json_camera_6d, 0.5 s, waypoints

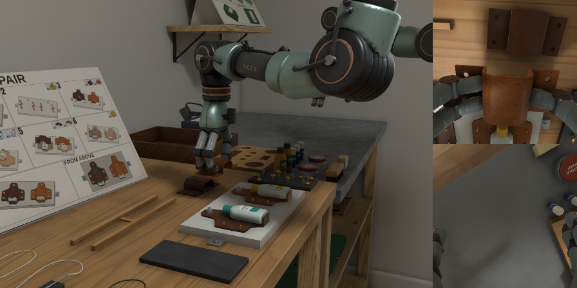R 352 -134 1361, 1 98 22, -78 14 -61, 126, tips 0 -75 146, 12 74 147, -12 74 147. L 0 53 962, 0 97 23, 44 -20 87, 42, tips 0 31 130, 12 -28 131, -12 -28 131. Base. Camera 326, 0 -97 -22
{"right": {"position": [0.352, -0.134, 1.361], "rotation": [0.629, 0.169, -0.759, -0.778, 0.143, -0.612], "gripper": 0.126, "thumb": [0.000, -0.075, 0.146], "index": [0.012, 0.074, 0.147], "middle": [-0.012, 0.074, 0.147]}, "left": {"position": [0.000, 0.053, 0.962], "rotation": [-0.896, -0.102, 0.432, 0.444, -0.201, 0.873], "gripper": 0.042, "thumb": [0.000, 0.031, 0.130], "index": [0.012, -0.028, 0.131], "middle": [-0.012, -0.028, 0.131]}, "base": [0.000, 0.000, 0.000]}

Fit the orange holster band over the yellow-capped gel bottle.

{"right": {"position": [0.352, -0.134, 1.361], "rotation": [0.629, 0.169, -0.759, -0.778, 0.144, -0.612], "gripper": 0.126, "thumb": [0.000, -0.075, 0.146], "index": [0.012, 0.074, 0.147], "middle": [-0.012, 0.074, 0.147]}, "left": {"position": [0.097, 0.066, 0.916], "rotation": [-0.900, -0.091, 0.427, 0.436, -0.205, 0.876], "gripper": 0.028, "thumb": [0.000, 0.027, 0.128], "index": [0.012, -0.023, 0.130], "middle": [-0.012, -0.025, 0.130]}, "base": [0.000, 0.000, 0.000]}
